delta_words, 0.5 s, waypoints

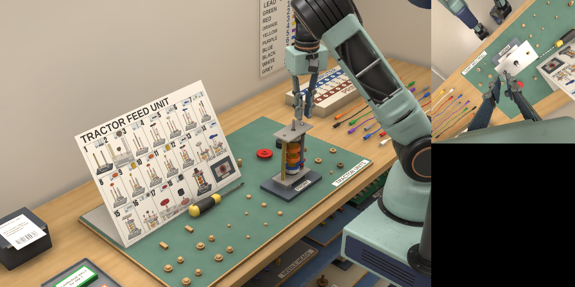R 210 725 1358, 0 100 0, -94 -1 -34, 16. Base. Camera 1748, -2 52 86, 100 4 0

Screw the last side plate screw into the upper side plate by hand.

R right 15 down 36 away 66 ccw 55 close 1
